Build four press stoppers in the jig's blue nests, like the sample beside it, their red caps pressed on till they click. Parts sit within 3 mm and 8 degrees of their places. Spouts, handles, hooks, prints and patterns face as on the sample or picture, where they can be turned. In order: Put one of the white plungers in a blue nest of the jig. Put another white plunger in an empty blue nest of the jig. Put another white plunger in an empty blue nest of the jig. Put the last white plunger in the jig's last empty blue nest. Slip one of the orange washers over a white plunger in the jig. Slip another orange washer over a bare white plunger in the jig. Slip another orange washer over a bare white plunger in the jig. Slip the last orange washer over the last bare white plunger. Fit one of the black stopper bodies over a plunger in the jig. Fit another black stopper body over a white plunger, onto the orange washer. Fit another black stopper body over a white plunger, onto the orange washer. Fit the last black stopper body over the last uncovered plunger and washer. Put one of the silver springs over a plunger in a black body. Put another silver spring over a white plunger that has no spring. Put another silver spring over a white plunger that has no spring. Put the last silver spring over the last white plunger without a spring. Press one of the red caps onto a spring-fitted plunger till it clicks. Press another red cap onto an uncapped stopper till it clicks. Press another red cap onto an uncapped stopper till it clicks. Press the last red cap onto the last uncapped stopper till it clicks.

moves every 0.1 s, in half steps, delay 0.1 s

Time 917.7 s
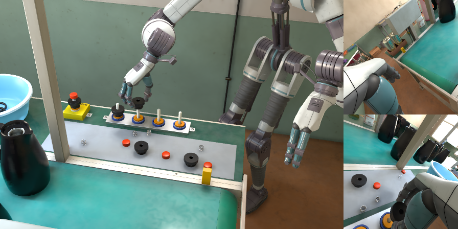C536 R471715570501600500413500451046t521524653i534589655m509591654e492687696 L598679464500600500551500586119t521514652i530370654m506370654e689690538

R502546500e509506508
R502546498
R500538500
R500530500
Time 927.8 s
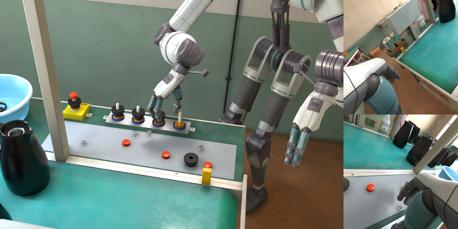C536 R503716547501600500415501448059t521519653i534598655m509598655e502696668 L598679464500600500551500586119t521514652i530370654m506370654e689690538

R556502403500498500500e535506397
R556506403e536502401
R556512401e539498406
R556520403e542496412
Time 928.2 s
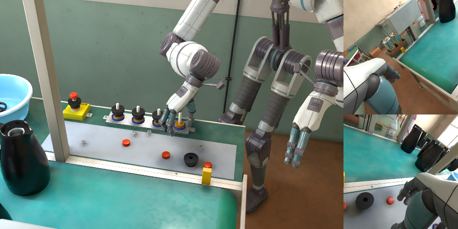C536 R515717526501600501415501447059t521519653i534598655m509598655e510697647 L598679464500600500551500586119t521514652i530370654m506370654e689690538

R553528408e542496421
R541538429498498502500
R528542451
R513530476
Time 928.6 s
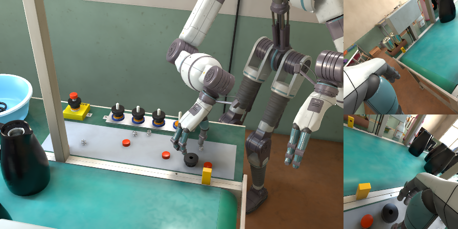C536 R524724510500600501415501447059t521519653i534598655m509598655e518696633 L598679464500600500551500586119t521514652i530370654m506370654e689690538

hold
hold
hold
hold
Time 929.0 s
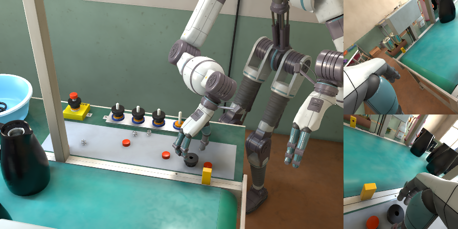C536 R525726509500600500416500446059t521519653i534598655m509598655e519697633 L598679464500600500551500586119t521514652i530370654m506370654e689690538

hold
R496512497
R493524495
R495532497
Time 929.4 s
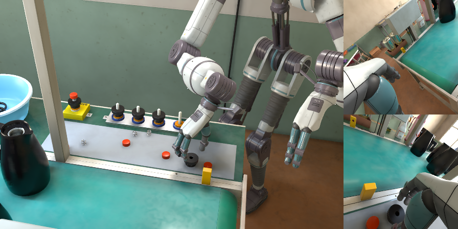C536 R524728509500600500416500446059t521519653i534598655m509598655e520697633 L598679464500600500551500586119t521514652i530370654m506370654e689690538

R498530498t500502500i500497500m500498500
R500524500t500505500i500494500m500495500
R500514500m500495500
Rt500505500i500494500m500495500
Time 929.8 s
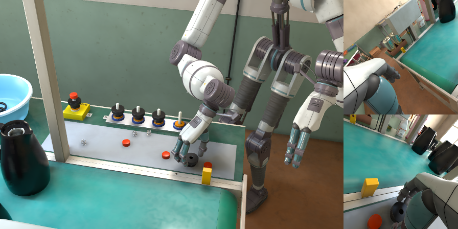C536 R524733509500600500416500446051t521522654i534593655m509594655e521698634 L598679464500600500551500586119t521514652i530370654m506370654e689690538

Rt500504500i500493500m500501500
Rt500504500i500497500m500501500
Rt500504499i499497499m500497499
Rt501510498i499495499m500494499
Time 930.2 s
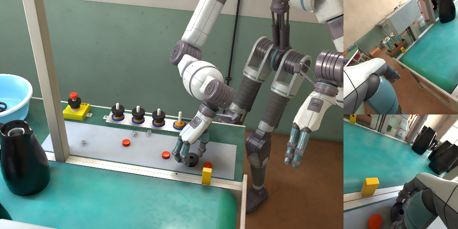C536 R524733509500600500416500446048t521524654i534591655m509594654e521698634 L598679464500600500551500586119t521514652i530370654m506370654e689690538

R497496504t502514497i499492498m500492498
R496474520m500494499e485496513
R492450541t501515498i499491499m500493499e475496526
R487434567e467500542
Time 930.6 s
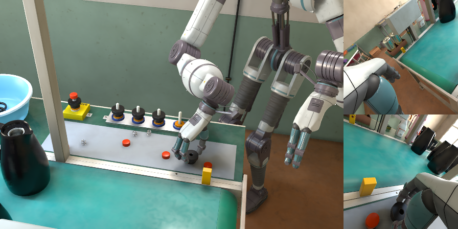C536 R523728513500600500416500446045t521525653i534589655m509592654e518698637 L598679464500600500551500586119t521514652i530370654m506370654e689690538

R485432585t501514498e466504557
R485432595e465502562
R483436597e467498565
R482444600e468498569
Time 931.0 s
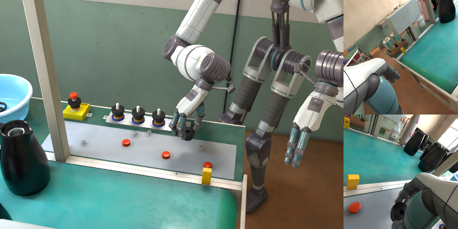C536 R519714532500600499416500446045t521525653i534589655m509592655e511698651 L598679464500600500551500586119t521514652i530370654m506370654e689690538

R481448604e469498573
R483460609e472498582
R483478607e476498589
R485508585e488500583
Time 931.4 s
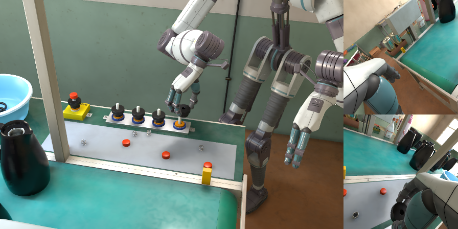C536 R515705554500600499416499446045t521525653i534589655m509592655e504698668 L598679464500600500551500586119t521514652i530370654m506370654e689690538

R491536555e499504567
R497532526
R498514508
R500500500
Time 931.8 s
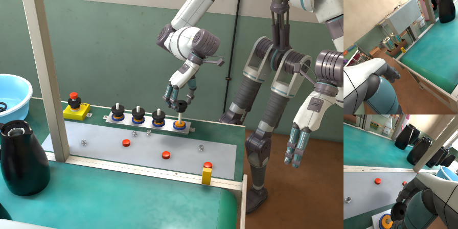C536 R514711561500600500416500446045t521525653i534589655m509592655e504698678 L598679464500600500551500586119t521514652i530370654m506370654e689690538

hold
hold
hold
R498506498
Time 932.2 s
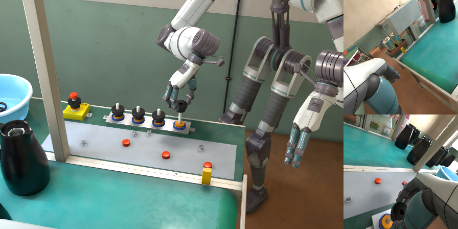C536 R514711561500600500416500446045t521525653i534589655m509592655e504698678 L598679464500600500551500586119t521514652i530370654m506370654e689690538

R499510496
R498514498
R500518500
R500524500
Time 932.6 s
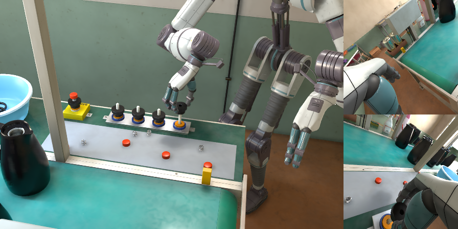C536 R514713561500600500416500446045t521525653i534589655m509592655e505699679 L598679464500600500551500586119t521514652i530370654m506370654e689690538

R500530500
R500538500
R500546502e507504518
R500544500e505504515
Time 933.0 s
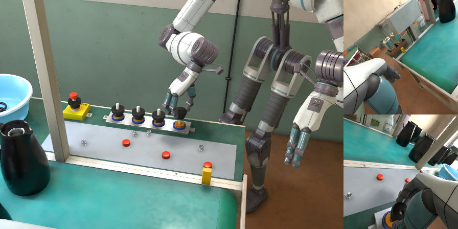C536 R514721561500600500416500446045t521525653i534589655m509592655e507700682 L598679464500600500551500586119t521514652i530370654m506370654e689690538

R500538500e507504514
R502530500e508504510
R502522500t501511498i499495498m500494498e507502507
R500514500t500504500i500498500m500498500e503502505
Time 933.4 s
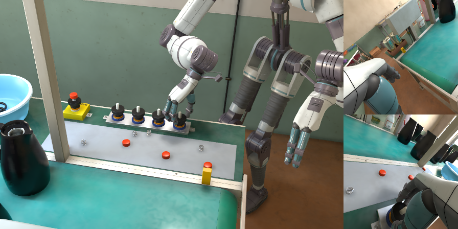C536 R514727561500600500416500446045t521525653i534589655m509592654e508701684 L598679464500600500551500586119t521514652i530370654m506370654e689690538

Rt501500500i500501500m500501500e502502502
Rt500499500
Ri500501500m500502500
Rt500499500i500501500
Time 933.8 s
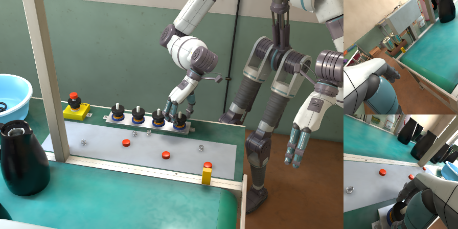C536 R514729561500600500416500446049t521523653i534590655m509593654e508701684 L598679464500600500551500586119t521514652i530370654m506370654e689690538

Rt500497500i500504500m500504500
Rt500494500i500509500m500506500
Ri500507500m500505500
Rt500498500m500502500
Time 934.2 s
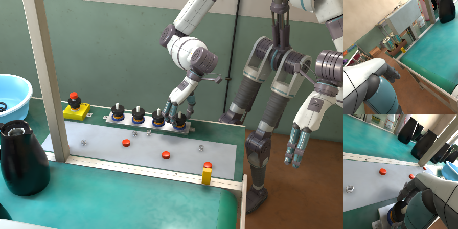C536 R514729561500600500416500446060t521518653i534598655m509599654e508701684 L598679464500600500551500586119t521514652i530370654m506370654e689690538

Rm500499500
R500494500i500499500
R500490500
R500492500
hold
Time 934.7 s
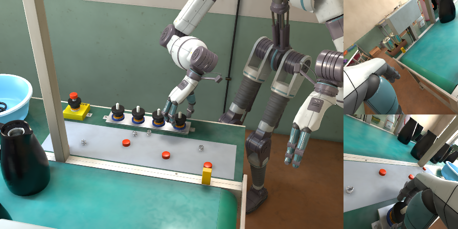C536 R514727561500600500416500446059t521518653i534598655m509598654e508701684 L598679464500600500551500586119t521514652i530370654m506370654e689690538

hold
R508480489
R517464477
R532466453e509502434
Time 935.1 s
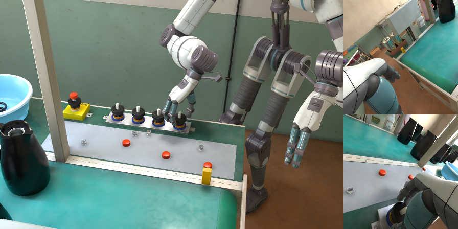C536 R515725559500600500416500446059t521518653i534597655m509598654e508701680 L598679464500600500551500586119t521514652i530370654m506370654e689690538

R546484434t500502500i500497500m500498500e518506418
R552498423500498500500t500505500i500494500m500495500e525508413
R554510423500496500500t500508500i500491500m500492500e532510419
R554520425500496500500t500511500i500489499m500490500e535508425
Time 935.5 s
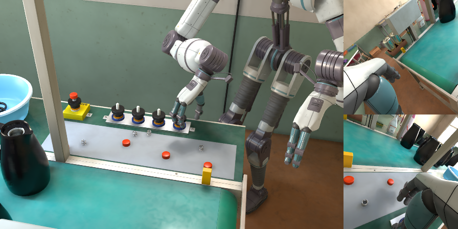C536 R525722546501600500416501446053t521521653i534593655m509595654e514703663 L598679464500600500551500586119t521514652i530370654m506370654e689690538

R551526429t500511500i500489499m500489500e535506436
R539534445t500510500i500494500m500489500
R525534464498498500500t500504500i500495500m500495500
R513522484t500504500i500496500m500496500
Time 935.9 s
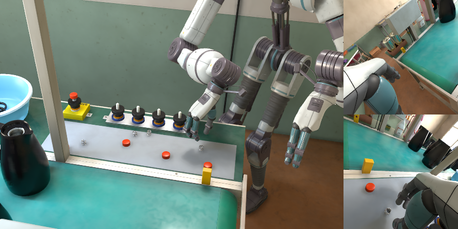C536 R534728532501600501417501445029t521533653i534582655m509582654e520704652 L598679464500600500551500586119t521514652i530370654m506370654e689690538

Rt500500499i500499500m500499500
R500500500t500504499i499498500m500497500
Rt500501500m500499500
R498502498t500501500
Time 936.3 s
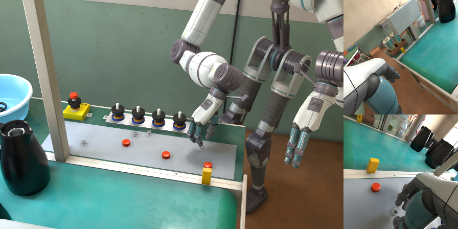C536 R535730531501600500417501444023t522536653i534580655m509579654e521704652 L598679464500600500551500586119t521514652i530370654m506370654e689690538

R496506491t500505499i500497499m500497499
R493512482t500499500i501500500m499500500
R494518487t500503500i500499500m500499500
R499524494t500499501i500502501m500502501
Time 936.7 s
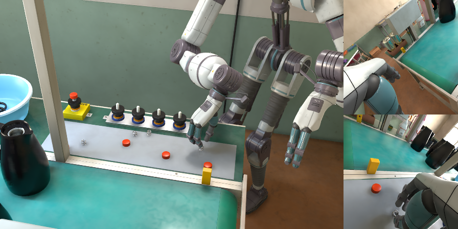C536 R534732529501600500417501444019t522538653i534578654m509578654e521704651 L598679464500600500551500586119t521514652i530370654m506370654e689690538

R500524500i500501500m500501500
R500520502i500499500m500498500
R500514500t500504500i500495500m500495500
R500510500t500505500
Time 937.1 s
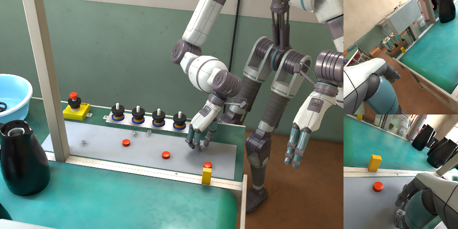C536 R534736529501600500417501444020t522537653i534578655m509578654e522705652 L598679464500600500551500586119t521514652i530370654m506370654e689690538

R500506500t500505500i500495500m500495500
Rt500505500i500494500m500495500e494496499
Rt499500500m500499500
Rt500499500i500494500
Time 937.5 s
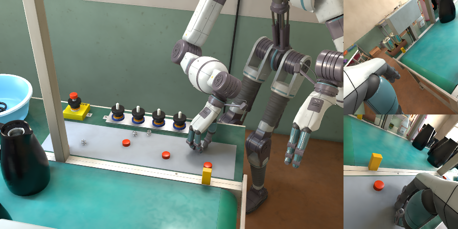C536 R534737529501600500417500444010t522542654i534571655m509573655e522704652 L598679464500600500551500586119t521514652i530370654m506370654e689690538

Ri500494499m500501499
R500498502t500506499i500498499m500496499
R494480511t500510497i499498498m500495498
R487458522t500509498i499499499
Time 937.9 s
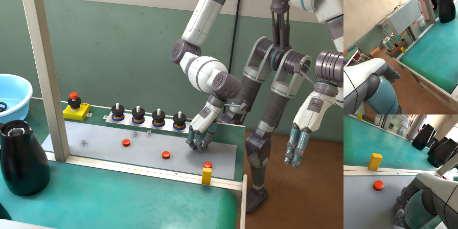C536 R534737529501600500417501444009t522541654i534568655m509572655e521705653 L598679464500600500551500586119t521514652i530370654m506370654e689690538

R477438536t500506498m500496499
R470430551i499497499e464488528
R464430558t500507499i499496499e458486535
R461434562t500508498m499495498e460486539
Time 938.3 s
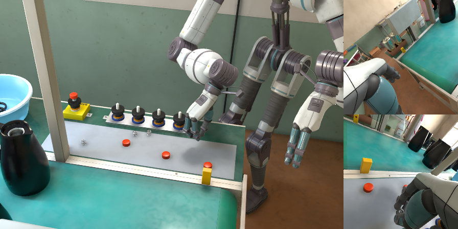C536 R529723537501600499417500444008t522542653i534569655m509572655e514702659 L598679464500600500551500586119t521514652i530370654m506370654e689690538

R461438566e463486544
R458444569e464484548
R455458573e466484560
R455476575e470486569
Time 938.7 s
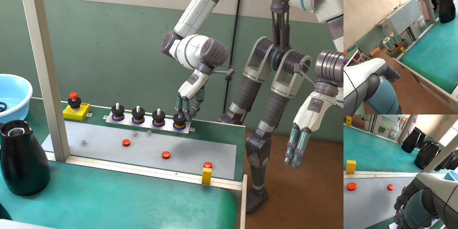C536 R520711551501600499417500444008t522543653i534569655m509572655e507699670 L598679464500600500551500586119t521514652i530370654m506370654e689690538

R469508555e484492562
R484534531
R494530511
hold
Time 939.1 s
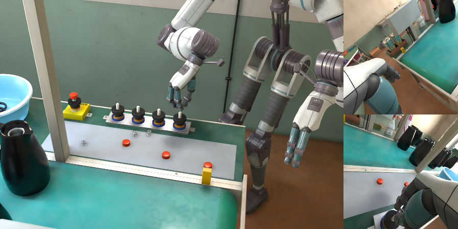C536 R514713561501600500417501444008t522543653i534569655m509572655e505699680 L598679464500600500551500586119t521514652i530370654m506370654e689690538

hold
R500500500
hold
R500506500
R500512498
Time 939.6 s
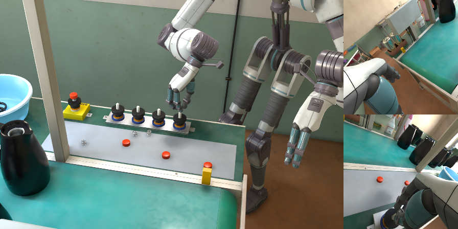C536 R514714561501600500417500444008t522543653i534569655m509572655e505699680 L598679464500600500551500586119t521514652i530370654m506370654e689690538

R500516498
R500516500
R500520500t499507498
R500524500
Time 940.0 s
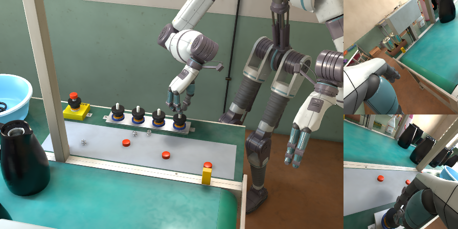C536 R514717561501600500417501444007t522543653i534569655m509572655e506700682 L598679464500600500551500586119t521514652i530370654m506370654e689690538

R500524500
R500518500t499505499i500498499m500496498
R500512500t500502500i500499500m500499500
R500508500t501500500i500501500m500501500
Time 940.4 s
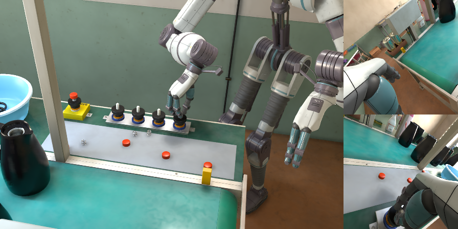C536 R514722561501600500417501444008t521542654i534568655m509572655e507700683 L598679464500600500551500586119t521514652i530370654m506370654e689690538

Rt500500499
Rt500499500i500501500m500501500
Rt500499500i500501500m500501500
Rt500497500i500504500m500503500
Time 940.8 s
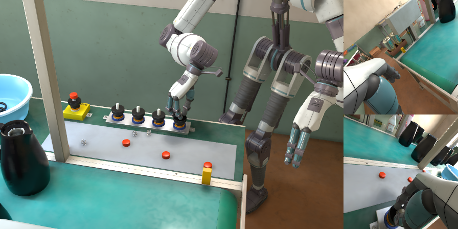C536 R514722561501600500417501444011t522540654i534570655m509574655e507700683 L598679464500600500551500586119t521514652i530370654m506370654e689690538

Rt500495500i500509500m500507500
Rt500496500m500506500
Rt500499500m500503500
R500496500
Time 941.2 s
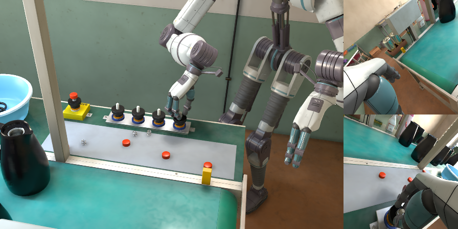C536 R514722561501600500417501444022t521536654i534578655m509580655e507700683 L598679464500600500551500586119t521514652i530370654m506370654e689690538

R500470500e488494487
R496444499500502500500e483490474
R471438490500514500500e483490460
R444450483502526500500e490492449
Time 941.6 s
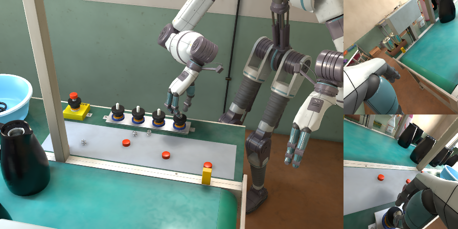C536 R513715561501600499416500445022t522537654i534579655m509580655e505699679 L598679464500600500551500586119t521514652i530370654m506370654e689690538

R429470478502534500500m500499500e494494448
R425488475502536500500e500496451
R425512477502536500500e504498460
R427530477500536502500e507500467
